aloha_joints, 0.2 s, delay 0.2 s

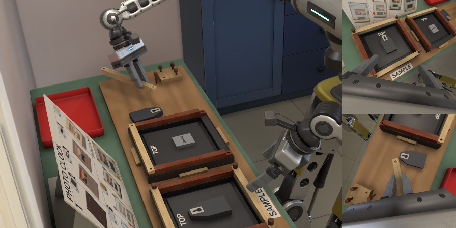R joints 87 53 -104 57 -58 88 -120, 478 -366 94, -22 40 -89, 87 49 1, 16. L joints 10 73 -19 134 -109 56 2, 388 213 143, 45 -46 -77, -71 -71 0, 110. Torso joints 435. Base. Camera 872 1083 955, -26 -79 -55, -93 36 -8
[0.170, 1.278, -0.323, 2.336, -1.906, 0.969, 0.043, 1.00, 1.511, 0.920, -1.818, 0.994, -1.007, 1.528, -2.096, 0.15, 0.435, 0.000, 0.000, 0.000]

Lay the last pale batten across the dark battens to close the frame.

[0.170, 1.277, -0.324, 2.336, -1.907, 0.970, 0.043, 1.00, 1.542, 1.023, -1.802, 1.420, -1.042, 1.329, -1.672, 0.00, 0.435, 0.000, 0.000, 0.000]
